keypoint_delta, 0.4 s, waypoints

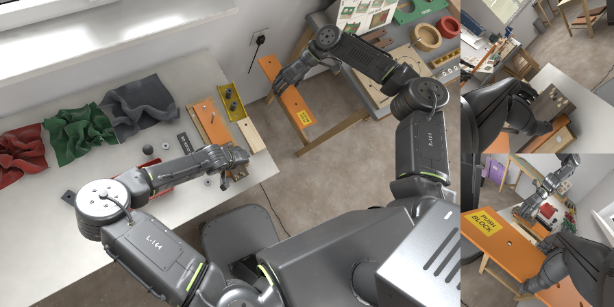R 307 710 443, 5 100 -8, -85 0 -52, 64, tips 13 0 105, 17 77 105, 3 77 105, -10 76 102, -23 74 92. L 142 819 194, 0 100 0, -91 0 -42, 48, tips 14 -10 105, 18 -71 105, 3 -70 105, -10 -69 102, -23 -66 92. Base. Camera 866, 14 95 27, 99 -15 0

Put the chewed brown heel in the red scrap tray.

R500499500487501492513501507t500535496i500480499m500489499r500495500l500500500 L489385496516501505487501495t502463489i500523496m500512498r500505500l499500500 B500500500
